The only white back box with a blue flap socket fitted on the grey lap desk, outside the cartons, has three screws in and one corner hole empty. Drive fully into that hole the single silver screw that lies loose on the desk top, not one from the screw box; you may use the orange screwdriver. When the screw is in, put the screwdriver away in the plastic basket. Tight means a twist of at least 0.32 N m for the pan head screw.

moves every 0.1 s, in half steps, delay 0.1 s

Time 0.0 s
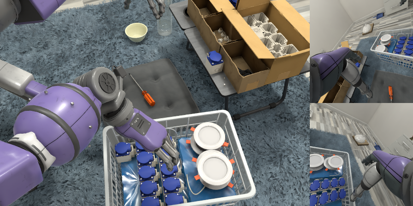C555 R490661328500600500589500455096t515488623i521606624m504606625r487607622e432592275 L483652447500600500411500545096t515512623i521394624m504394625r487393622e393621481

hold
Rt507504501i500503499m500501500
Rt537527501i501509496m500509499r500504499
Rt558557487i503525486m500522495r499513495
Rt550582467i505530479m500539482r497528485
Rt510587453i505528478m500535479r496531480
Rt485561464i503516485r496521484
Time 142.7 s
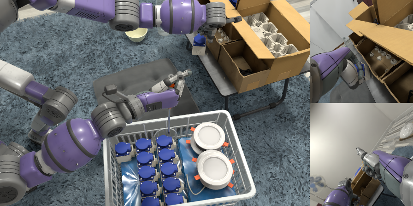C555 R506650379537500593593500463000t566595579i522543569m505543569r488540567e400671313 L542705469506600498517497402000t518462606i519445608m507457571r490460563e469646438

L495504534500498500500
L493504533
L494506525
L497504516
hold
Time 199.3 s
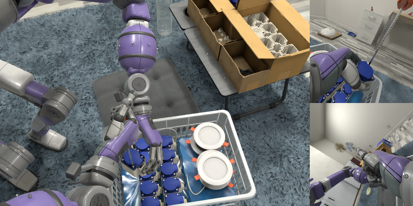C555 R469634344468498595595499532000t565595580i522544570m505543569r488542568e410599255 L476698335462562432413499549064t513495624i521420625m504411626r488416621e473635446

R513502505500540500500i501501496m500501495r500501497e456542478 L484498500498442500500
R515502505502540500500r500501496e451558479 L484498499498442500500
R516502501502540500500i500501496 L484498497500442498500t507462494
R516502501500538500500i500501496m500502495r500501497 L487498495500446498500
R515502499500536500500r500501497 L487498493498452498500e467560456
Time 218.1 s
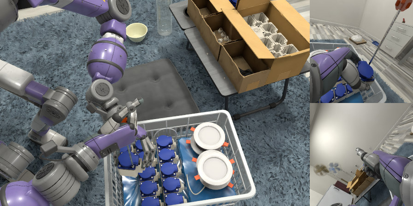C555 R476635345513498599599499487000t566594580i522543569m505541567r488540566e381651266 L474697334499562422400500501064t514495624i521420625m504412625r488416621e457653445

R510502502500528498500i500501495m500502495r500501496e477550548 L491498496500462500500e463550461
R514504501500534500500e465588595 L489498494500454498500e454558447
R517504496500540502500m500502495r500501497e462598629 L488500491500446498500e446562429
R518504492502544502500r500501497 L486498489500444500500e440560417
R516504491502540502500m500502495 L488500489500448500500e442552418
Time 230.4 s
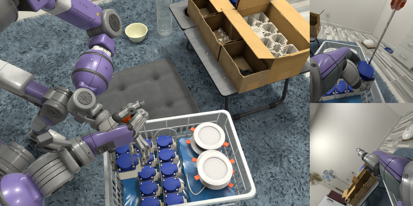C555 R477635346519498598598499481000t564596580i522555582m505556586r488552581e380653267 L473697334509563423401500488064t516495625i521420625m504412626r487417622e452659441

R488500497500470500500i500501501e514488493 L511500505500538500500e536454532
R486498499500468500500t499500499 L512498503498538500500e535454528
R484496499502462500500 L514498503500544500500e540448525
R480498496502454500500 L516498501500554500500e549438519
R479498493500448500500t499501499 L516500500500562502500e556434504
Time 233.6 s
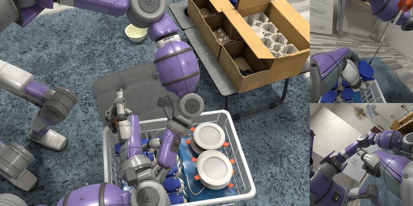C555 R461635335412498548548500588000t564595579i522549574m505548573r488546571e419643281 L480697332422562487483500599064t516495625i521420625m504412626r487417622e487625413

Ri500499497
R502500502500508500500i500499497m500500496 L500498502500492500500
R503500507500518500500i500499497m500500496r500500497 L499498506500480500500
R504502511500530500500i500499497m500500496 L494498509500464500500
R507502516500542500500m500500496r500500497e441536481 L491500512500450500500
R511502517500552500500i500499496m500500496r500500497e430542485 L489500514500442500500
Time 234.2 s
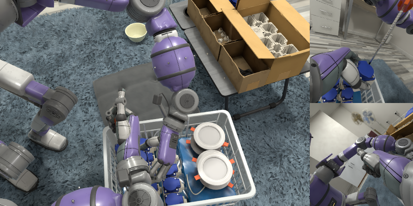C555 R462635338421498561561500579000t565595579i522548573m505547572r488545570e411648277 L480697333427562473465499594064t516495625i521420625m504412626r487417622e486624425

R515502518500554500500m500500496r500500497 L487498512500442500500
R515502516500554500500r500500497 L486498509498440500500
R515502514500554500500i500500496m500500496 L484498509498440500500
R518504512500554500500r500500497 L484500509500440500500
R518504510500554500500m500501495 L484500507500440500500
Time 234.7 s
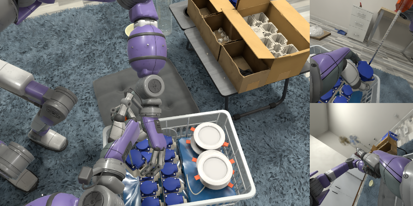C555 R467635343458498591591500542000t565595579i522545572m505545571r488543569e393655274 L477697334451562439422500563064t513495625i521420625m504411626r488416622e473634445

R521504509500554500500i501500496m500501495r500500496 L485498505500440500500e424574530
R521502507500556500500 L483498502498438500500t507462494e430570511
R520502504500552500500i500500496m500501495 L486496499498442498500
R518504502500548500500r500501496 L486496497498446498500
R516504501500544500500i500501496 L487498495498450500500
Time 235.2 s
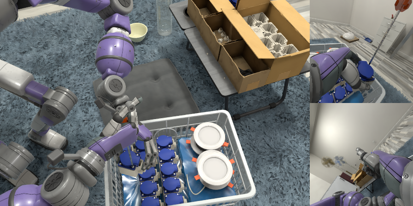C555 R474635345502498600600500498000t566595579i522544571m505543570r488541567e381656271 L474697335487563423401500516064t514495625i521420625m504411626r488416622e456651448

R512502501500538500500i500501495m500501495r500501496 L489498495498456500500
R510500500500532500500 L490496498500462498500
R515502499500534500500r500501496 L491498496500462498500e464544459
R517506496500542502500i501501495m500501495 L489500494500454500500e455550443
R520506492500550502500r500501496 L488500491500446500500e441558426
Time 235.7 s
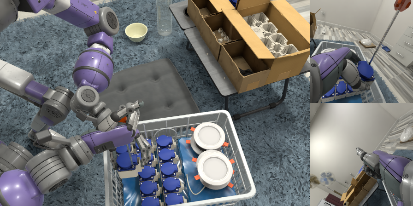C555 R479635345533498594594498467000t566594579i522543570m505542569r488540566e375667285 L473697334517562424402501479064t514495625i521420625m504411626r488417622e444665438

R518504492502546502500e472564666 L490498492500452500500e444548428
R514504493502536502500i500501495m500502495e480542647 L491498494500462500500e456534441
R509504496500520502500r500501496e490520594 L497498497500478500500e475518464
R504506499500510502500e496508544 Lt507462493m499512498
Ri500501495m500502495
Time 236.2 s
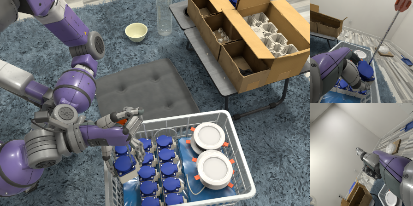C555 R483635343559497581581498441000t567594579i522542569m505542569r488540566e371676312 L471697332540562432414500450064t514495625i521420625m504411626r487417622e435672426

L500498500
Rt499500501i500501496m500501495
Ri500503499m500503500r500502500
Ri500506506m500506508r500505507
Rt499501501i501511511m500511515r500510514
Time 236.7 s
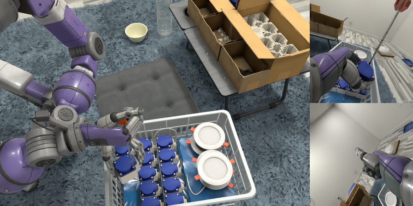C555 R483635343559497580580498441000t568593580i522543572m505543571r488541568e371676312 L471697332540562432414500450064t515495624i521420625m503411626r487417622e435672426

Ri501510510m500513515
Rt497502500i500508506m500512511r499508508 L498498500500498500500
Rt496503499i499507503m500506505r499506505 L498498500
Ri500506502m500501501r500506504
Rt496502499i500505502m500499499r500502501 Lt502462494r501504499
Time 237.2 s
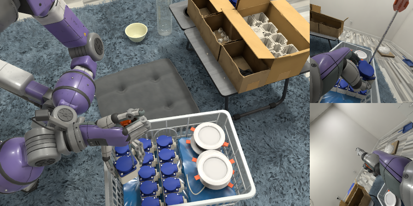C555 R483635343560498580580499440000t565596580i522557583m505557587r488553583e371677313 L471697332540562433414500449064t519494624i521420626m503412625r487418622e435672426

Rr500499499
Ri501500500r500498498 Lt500462494
Rt499500501i500497499
R500500502500498500500i500496498r500499499 L500498500500502500500
R495500503500488500500 L503500503500512500500
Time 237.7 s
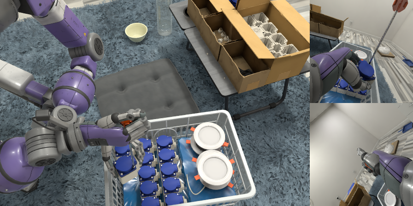C555 R483635343560498580580499440000t563596580i523557583m505556586r488553582e371677312 L471697332540562433414500449064t517495625i521420626m503412625r487417621e435672426

R491500504500476500500t500500501 L507500506500528500500
R486500507500460500500t501500500i500499499 L512500509500546500500t500462494m501511499e556454570
R480498508500448500500i500499499 L514498509500560500500e574434582
R479498502500452500500 L514498509500556500500e566434572
R484500497500462500500 L510498508500548500500e550444552
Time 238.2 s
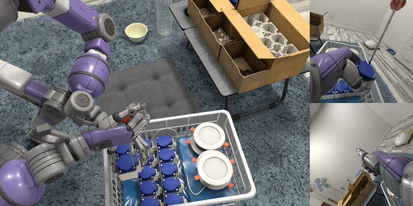C555 R478635346528498596596499472000t564596580i522555582m505556586r488552581e377663279 L473697334510563423401501487064t516495625i521420626m504412626r487417621e449660442

R489502495502470502500e528430418 L509498506500540502500e541452538
R489502495500466502500e521470470 L513500505500542500500e545448530
R482500498500456502500e522506513 L516500501500552500500e554436526
R476498499502444500500e535516526 L518498500500564502500e566426516
R477496495502442498500t500500499e547506520 L520498500500568502500e574422498
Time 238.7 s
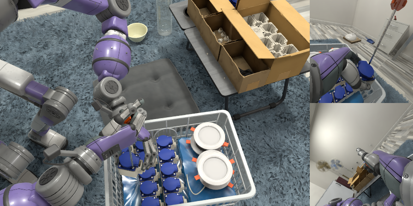C555 R472636345492499600600500508000t564596580i522555582m505556586r488552581e384656271 L475698334475563426405500532064t516495625i521420626m504412626r487417621e462645449

R477496491502444498500i500501500e556494514 L521498498500566500500e584418473
R480496489502446500500 L521496496500564500500
R480498487500446500500 L520498492500564500500
R483500486500444500500t500500501 L523498491500566500500
R483500484500442500500i500499500 L521500490500568500500t500462493i499522495m501512498r502504500
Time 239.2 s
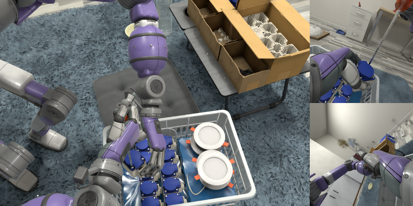C555 R465635341445498584584499555000t565596579i522556582m505556586r488552581e400653275 L478697333437561452440500580064t516495625i521420626m504412626r487417621e483625434

R485500482500440500500 L517500487502570500500
R486500481498440500500 L514500485502570500500
R489500483498452500500 L509498486502558500500
R493500486500464500500 L505498489502544500500
R495500493500480500500i500500499 L501498494500524500500t504462494
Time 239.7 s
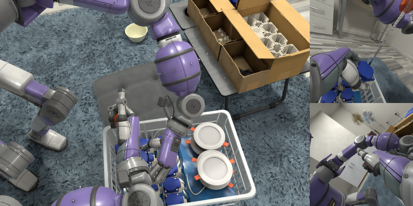C555 R461635336414497551551499586000t564596580i522555583m505556586r488552581e418646282 L481697332421561492490499599064t513495624i521420625m505411626r488416621e488622407

hold
Rt500500499
hold
Rm500497495r500497495
R500500500m500493488r500494488 L500500500
Rm500494488r500495488
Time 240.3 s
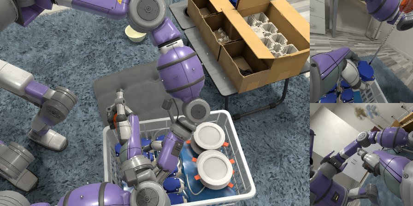C555 R461635335412498548548499588000t564596579i522555582m505554583r488550578e419645282 L481697332421561495493500600064t514495624i521420625m505412625r488417621e488623405

Rt500500501r500500501
Ri500500499m500501500r500501500
Ri500499498m500500499r500500499
Ri500499498r500500499 Lt504462494m499512498r500504500
Ri500499498m500500498r500500499
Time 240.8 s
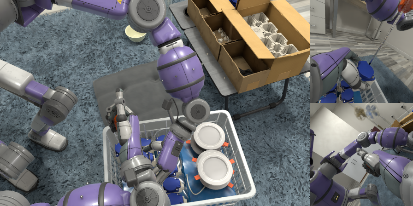C555 R461635335412498548548499588000t566595580i522555581m505550576r488547573e419645282 L481697332421561495493500600064t515495624i521420625m505412625r488417621e488623405

Ri500499498m500499497r500500498
Ri500499498
Ri500499498
Ri500499498
Ri500499498m500500497
Ri500499498r500500498
Ri500499498
R501502504500508500500i500499498 L500498502500490500500
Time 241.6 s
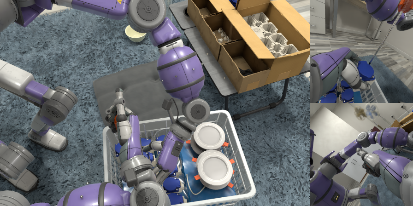C555 R461635335412498548548499588000t566595580i522552577m505549574r488547572e419645282 L481697332421561495493500600064t516495624i521420625m503412625r487417621e488623405

R505502507500520500500i500499498m500500497 L497498505500476500500
R506502511500536500500i500499498r500500498 L495498511500460500500
R509502516500546500500m500500498e436526466 L493498513500448500500
R511502517500552500500i500499497 L489498514500444500500
R515502518500554500500m500500497r500500498 L487498513500442500500
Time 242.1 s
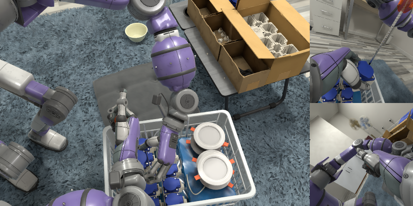C555 R463635339428498569570499572000t566595580i522550576m505548574r488546572e407650276 L480697333427562471463500593064t513495624i521420625m503412625r488416622e487621424

R515502516500554500500 L487498512500440500500
R515502514500554500500i500499496m500500496r500500497 L486498509500440500500
R518502510500554500500m500500496r500500497 L484498509500442500500
R519504508500552500500m500500496r500500497 L486498509500442500500e415582571
R521504507500554500500i500499496m500500496r500500497 L486498507500440500500e407588551
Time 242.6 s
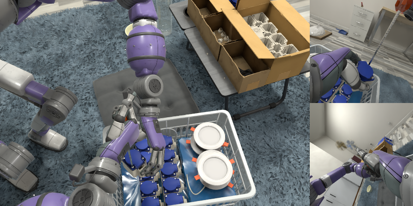C555 R469635344467498594594499533000t566595580i522548575m505546572r488544571e390656273 L477697334451562439422499562064t513495624i521420625m503411625r488416622e472635446

R521502505500554500500m500500496 L487498503498440498500t507462494i499522496e410584529
R522502503500554500500m500500496r500500497 L485498501498442498500e418578511
R522504501500552500500t498501500i500500496m500501495r500500497e471472463 L486496499498442498500e426572494
R516504501500546500500i500500496m500501495r500500496e481472467 L486496497498448500500e436564484
R508500500500534498500e481506502 L488496497498458500500e449552479
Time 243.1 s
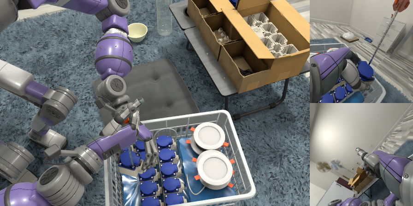C555 R476636345512498599599500488000t566595580i522547574m505544571r488543570e381653267 L474697335488563423401500516064t514495624i520420625m503411625r487417622e453654448

R508500500500528498500i500500496m500501495e473550549 L493498496498468498500e460542477
R511502498500528500500e469574585 L493498496498470498500e462538475
R515504497500534502500i501500496m500501495r500500497e466588619 L491498496500462500500e455544463
R518504494502544502500e464588654 L487498493500452500500e441556444
R518504492502548500500m500501495r500500496e467574669 L485498493500448500500e434556435
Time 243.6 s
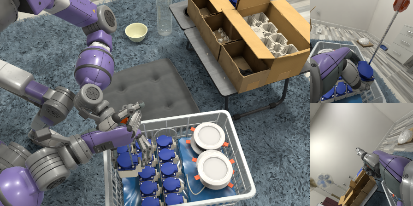C555 R480635345538498593593498462000t567595580i522546573m505543570r488542569e374670289 L473697334513563423401500484064t514495624i520420625m503412625r487417622e441665440

R514504491502542500500i500500496m500501495e475550654 L489498494500456500500e446544439
R510504494500528502500e485528614 L495498495500472500500
R504504499 L498498498t507462494
Ri500500496m500501495
L500498500500498498500
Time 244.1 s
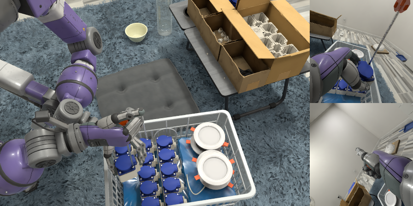C555 R483635343559498581581498441000t567594580i522545572m505543570r488541568e371676311 L472697333532562429409500459064t514495624i520420625m503412625r487417622e433671431

Ri500500495
Rr500501496 L500498502500498500500
Ri500501497m500502497r500501498
Ri500505503m500504504r500502503
Ri500509508m500508511r500507509
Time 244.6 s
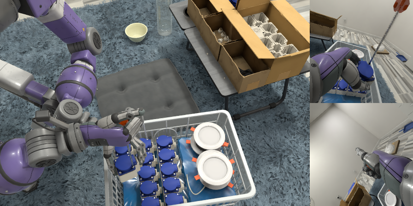C555 R483635343559498581581498441000t567594580i522545573m505543571r488541569e371676311 L472697333533562429409501459064t515495624i520420625m503412625r487417622e433671431

Ri500508508m500511514r500509511 L500496500
Ri501507505m500510512r500508509
Rt498501500i501506504m500508507r499506506
Ri500506503r499506504
R500502502502500500500t498501500i500505502m500502500r500503502
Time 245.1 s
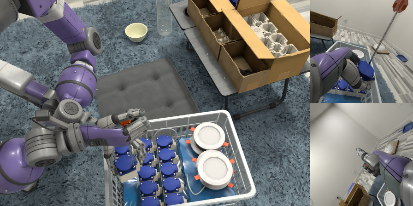C555 R483635343560499580580499440000t565595580i522556583m505556587r488552582e371676312 L472697333533562429409501458064t517495625i520420625m503412625r487418621e433671431

Rt498501500r500500499
Rm500499499 Lt502462494r501504500
Ri500498499
Ri500497498
R500500502500494498500 L502500502500508500500t501462494m501511499
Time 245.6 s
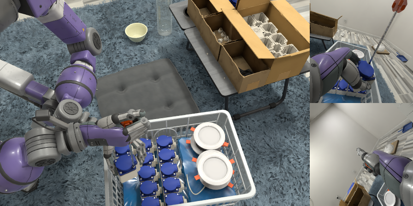C555 R483635343560498580580499440000t564596580i522557583m505556586r488553582e371676312 L472697333533562429409501458064t518495625i520420625m503412625r487418622e433671431

R495500505500482498500i500498499 L505500503500522500500
R488500508500466500500i500498499r500499500 L511500506500538500500
R480498508500452500500 L515498507500556500500t500462493e572440571
R478498505500450500500 L517498508500560500500e579428568
R482500500502460500500i500499499e534406354 L513498507500550502500e563438549
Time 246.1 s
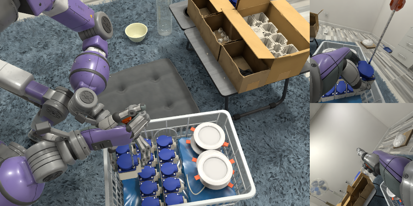C555 R479635346532498595595499468000t564596580i522555582m505556586r488552581e376666283 L473697334506563422400501493064t516495624i520420625m503412626r487418622e446661444

R487500495502466500500e534404381 L511498506500542502500e550448533
R489502494500470502500r500501500 L509500504500538500500e544454524
R489502495498464502500 L512500501500546500500e556444516
R482500498500452502500 L516500500500558500500e574428506
R478496497502446498500t500500499 L520498500500564502500
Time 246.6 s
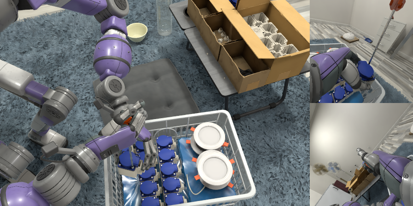C555 R474636345499499600600500501000t564596580i522555582m505556586r488553581e383653268 L475698334472563427407500536064t516495624i520420625m503412626r487417622e461646449

R479496493502452498500i500500499 L518496500500558502500t500462494i500522496m501512498r501504499
R481496492502454500500i500501500 L519496496500556500500
R483498492502454500500t501500500 L518498494500556500500
R484498490500452500500 L518500494500558500500
R482500488500448500500t500500501 L518500492502562500500
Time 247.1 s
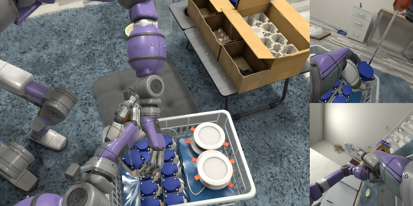C555 R467635343457498590590499543000t565596579i522556582m505556586r488553581e395653272 L478697334439561450437500578064t514495624i520420625m504412626r487417621e482625435

R483500486500444500500 L517500487502566500500
R485500484500442500500 L516500485502570500500
R485500482498442500500e578464525 L510500484502570500500
R487500483498450500500e567464523 L505498485502560500500
R491500486500462500500 L503498486500546500500
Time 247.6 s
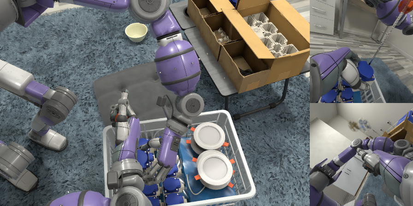C555 R462635337420498559559499580000t564596580i522556582m505556586r488553581e414646278 L481697332421562493491499600064t514495624i520420625m504412626r487417621e489621405

R496500491500478500500 L502498492500530500500
Lt503462494
hold
L498500500
Ri500499499
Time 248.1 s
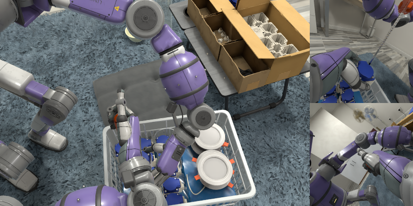C555 R461635336414498551551499586000t564596580i522556582m505556586r488553581e418644280 L481697331421562504504499600064t514495624i520420625m504412626r487417621e487623398

hold
Rm500495491r500495491
Ri500501500m500493488r500494488
R500500500500498500500m500494488r500494488
Ri500500499m501500500r501500500
Rm500500499r500500499 Lt504462494m500512498
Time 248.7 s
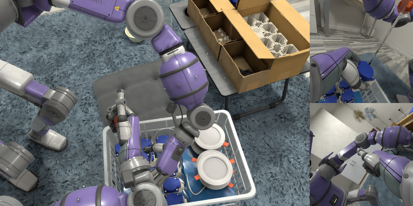C555 R461635336414498551551499586000t564596580i522556582m505549575r488546572e418644280 L481697331421562504504499600064t514495624i520420625m504412626r487417621e487623398

Ri500499498r500500499
Ri500499497r500500498
Ri500498497m500500497r500500498
Ri500499497m500500497
Ri500499497m500499496r500499497
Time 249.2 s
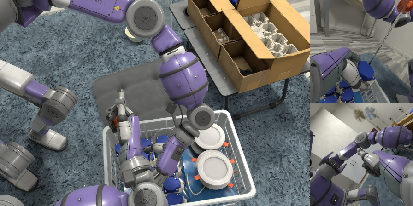C555 R461635336414498551551499586000t565596580i522554579m505549575r488547573e418644280 L481697331421562504504499600064t515495625i520420625m504412626r487417621e487623398

Ri500499497
Ri500499497
Ri500499497m500499496r500499497
Ri500499497
R500500502500504500500i500499497 L500498500500496500500
R501502504500514500500i500499497m500500496r500500497 L499498504500486500500
R505502507500524500500i500499497m500500496 L498498508500472500500
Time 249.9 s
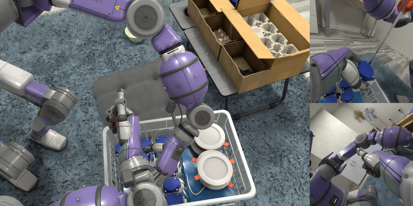C555 R461635336416498554554499584000t565596580i522551576m505547573r488545571e416645279 L481697331421562500500499600064t515495625i520420625m503412626r487417621e488622400

R508502512500536500500i500499497r500500497 L495498513500456500500
R511502517500546500500i500499497m500500496e436540486 L495498515500446500500
R511502517500552500500i500499497m500500496r500500497e429542489 L493498515498444500500
R515502516500554502500i500499496m500500496r500500497e427536486 L489498514498440500500
R515502514500554502500 L487498513500440500500
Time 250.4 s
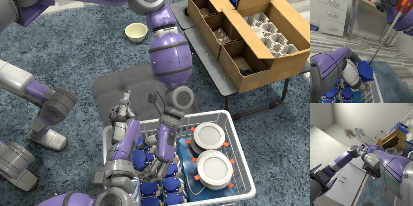C555 R465635341443498582582499557000t565595580i522549575m505545572r488543570e401653275 L479697333430562465455500589064t513495624i520420625m504411626r487416621e487620424

R518504512500554500500m500500496r500500497 L487498512500440500500
R519504508498552500500i500500496m500500496 L486498509500442500500
R517504508500550500500r500500497 L486498509500444500500
R517504506500548500500i500500496m500501495 L486498507500446500500t507462494r500504500e407590568
R518504504500548500500m500501495r500500497 L486498507498446500500e403590548
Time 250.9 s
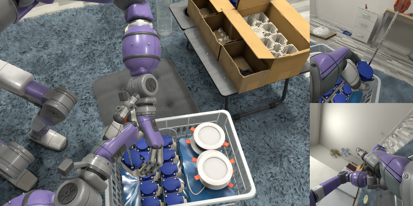C555 R471636345484498599599499516000t566595580i522547574m505544571r489542569e386657273 L476697334455563436418499557064t513495624i520420626m504411626r487416621e471637446

R518504502500546500500i501500496r500500496 L489496504498448498500e408582529
R520506502500546502500m500501495 L487498501498448498500e412578511
R516504501500542500500 L490496500498450500500e421568497
R512500501500536498500i500500496m500501495e479514514 L490496500498454500500e433558487
R510500500500534500500e470554561 L490496498498458500500
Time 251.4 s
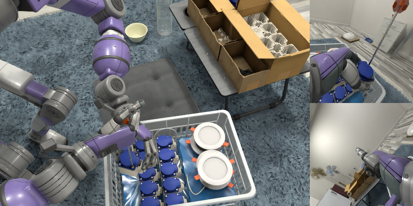C555 R477635346520498598598498480000t566595580i522546574m505543570r489541568e379656270 L474697335487563423401500517064t513495624i520420626m504411626r487416621e450655449

R515504497500536502500i500500495m500501495e466578599 L490498498498460498500t508462494r501504500
R518506494500542502500r500500496e464586635 L487498495500454498500
R520504492502548500500 L485498495500446500500
R519504490502544502500i500500495m500501495e473560662 L487498495500452500500
R514506493502534502500e480536637 L491498496500464500500
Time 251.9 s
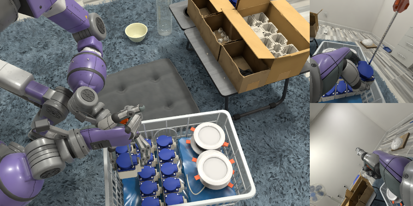C555 R482635344552497585585498448000t567595580i522545573m505542569r489540567e372674302 L472697334519562424403500476064t515495624i520420626m504412626r487417622e433668439

R507508495500520502500e488518585 L495498497500480500500
R502506498500510502500m500501495r500501496e493508541
Ri500501495
hold
Ri500500496
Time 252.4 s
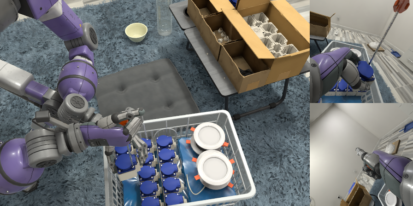C555 R483635343559497581581498441000t567594580i522544572m505541569r489540566e371676312 L472697333525563426405500468064t515495624i520420626m504412626r487417622e429671436

Ri500503499m500503501r500503501
Ri500506504m500507509r499507509
Ri501511509m500513515r499512514
Ri501509508m500512513r500511512
Ri500508505m500509509r500508507
Ri500505503m500505504r500505504
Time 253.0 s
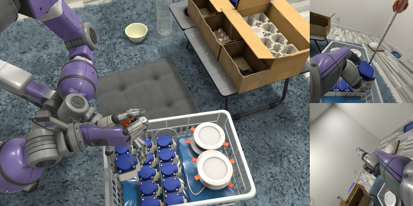C555 R483635343559498581581498441000t565595580i522554582m505554585r488552581e371676312 L472697334525563426405500468064t518495625i520420626m503412626r487418622e429671436

Rt498501500i501504502r500501501 L500498500t502462493r500504500
Rm500501500r500499499
Rm500499500
Ri499499499m500499500
Ri499497498 Lt501462493
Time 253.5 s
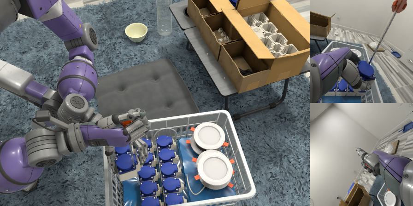C555 R483636343559498580580499441000t564596580i523558584m505556586r488553582e371676313 L472697333525563426405500468064t518495625i520420626m503412626r487418622e429671435

R500502500500498500500 L500498500498502500500
R495502503500488500500t499500499 L503498503498514500500t500462493r501504499
R490500506500476500500i501498499 L507500504500528498500
R484500507500460500500m499500500r500499499 L513500505500546500500e572450557
R480498508500448500500t499501500i501498498 L515500507500560500500e591432563
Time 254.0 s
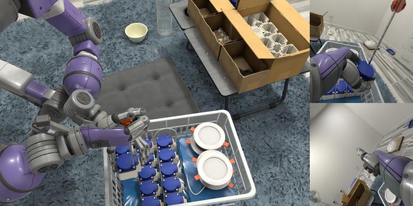C555 R481636345545498589589499455000t563596579i522555582m505554585r488552581e373673297 L473697333511562422401501487064t517495625i520420626m503412626r487417621e437666442

R479498502502452500500t498501500i502498498m499501500e536406328 L517498508500558500500t500462493r501504500e585430551
R482500498502460500500r500500501 L513498505500548502500e569440531
R487502495500466502500t500500501m498501501 L511500505502540502500e559446519
R489504494500462502500i503504502m498502501 L514502503502548500500e572438510
R482500496500452500500i504504502m498502501 L515500499500560500500
